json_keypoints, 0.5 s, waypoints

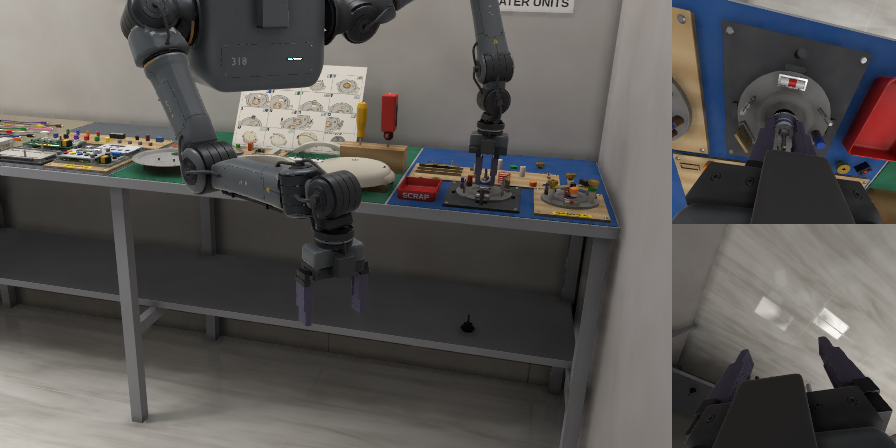R 586 -120 -3, 0 0 -100, 0 -100 0, 94. L 213 555 48, 0 -1 -100, -71 -70 1, 26. Base. Camera 1499 -657 531, -81 48 -34, 50 86 2
{"right": {"points": [586.5, -119.7, 117.3, 586.5, -62.8, -2.7, 586.5, -176.8, -2.6]}, "left": {"points": [212.7, 556.1, 168.3, 196.0, 538.7, 48.5, 229.0, 571.4, 48.1]}, "base": [0.0, 0.0, 0.000]}

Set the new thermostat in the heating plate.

{"right": {"points": [586.1, -119.4, 118.3, 586.1, -62.4, -1.7, 586.1, -176.4, -1.7]}, "left": {"points": [212.7, 555.9, 164.3, 199.0, 541.7, 44.4, 226.0, 568.4, 44.2]}, "base": [0.6, 0.3, -0.001]}
